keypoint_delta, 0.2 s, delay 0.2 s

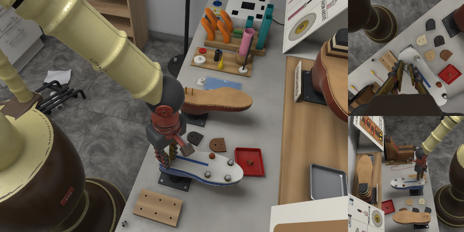R -22 666 330, 0 100 0, 77 0 64, 19. Camera 854, -1 81 59, 100 1 0

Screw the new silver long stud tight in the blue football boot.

R499501500500500525502499476
